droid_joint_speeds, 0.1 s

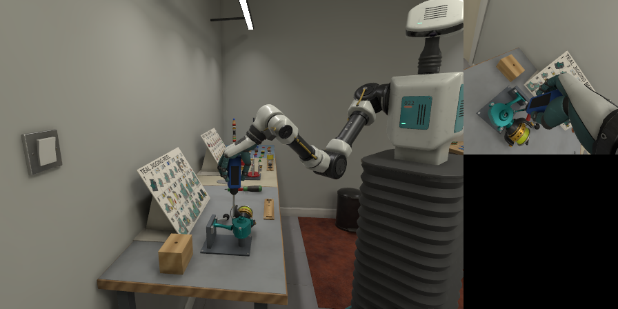R joints 43 2 85 -24 -94 21, 596 -326 1042, -3 -13 -99, 84 -54 5, 36, tips 15 23 124, 23 72 125, 4 74 126, -13 76 121, -28 68 109. Torso joints 390. Base. Camera 1112 339 1300, -59 -78 -21, -79 61 -2

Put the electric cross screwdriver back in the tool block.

[0.25, 0.18, -0.38, 0.38, -0.10, 0.06, 0.79, -0.058, -0.002, 0.005, 0.000, 0.000, 0.000, 0.000, 0.000, 0.000, 0.000, 0.000, 0.000, 0.005, 0.013, 0.000, 0.000, 0.000, 0.000, 0.00]
